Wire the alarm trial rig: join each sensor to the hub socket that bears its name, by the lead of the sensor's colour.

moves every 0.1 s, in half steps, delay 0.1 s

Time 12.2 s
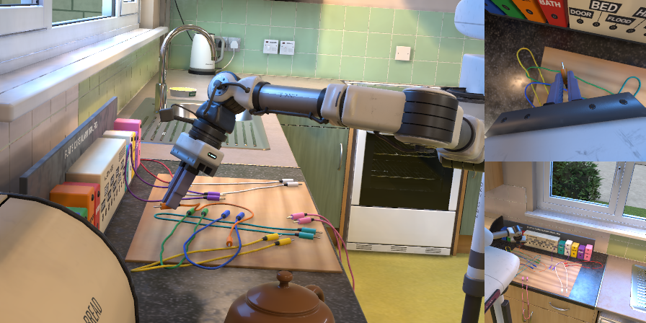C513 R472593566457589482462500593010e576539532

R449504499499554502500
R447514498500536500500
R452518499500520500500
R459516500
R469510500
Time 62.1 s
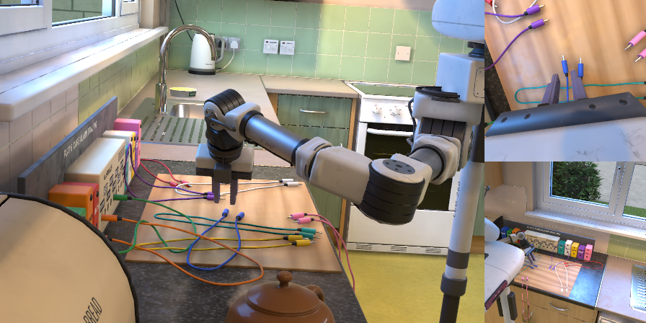C513 R499602612506588547599500489023e564569528

R503528518
R502524510
R502522504
R500516500
R500510500
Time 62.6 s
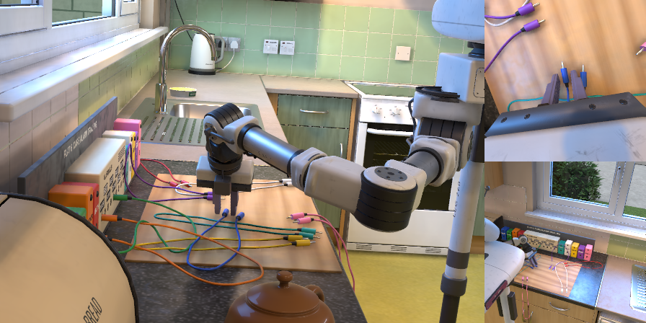C513 R500609616506588547599500487023e562573529

hold
hold
R500506500500500500478
hold
hold
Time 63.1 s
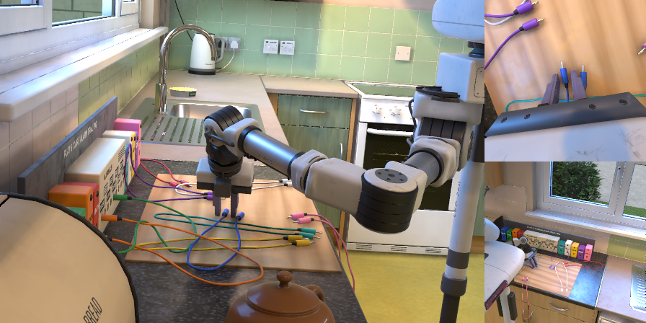C513 R500610616506588547599500487023e563573529

hold
R497506500
hold
hold
hold
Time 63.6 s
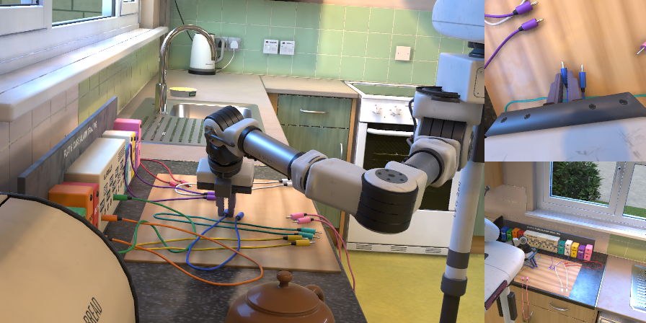C513 R500610616507588547599500487011e563573529

hold
R497498500
R497484500
R497460497500496500500
R496444492500490500500
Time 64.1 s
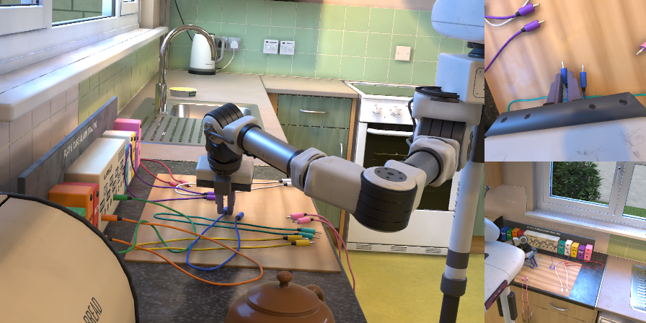C513 R500607616506588547599500487011e562572529

R487444471500480500500
R481454448500468500500
R474472421500458500500
R468486401500454500500
R466494391500452500500
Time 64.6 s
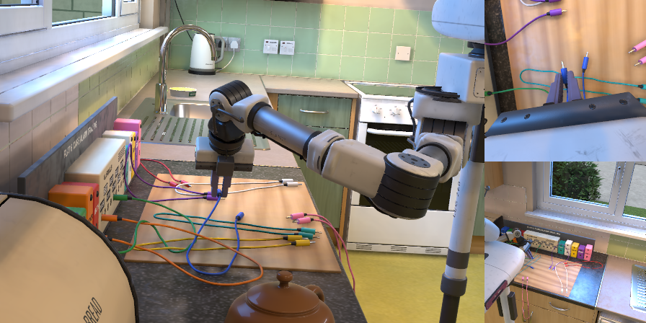C513 R495596603493588547599500514011e569565525

R465496388500450500500
R467496387500450500500
R467496387500452500500
R465496388499452502500e533498491
R465496388499450502500
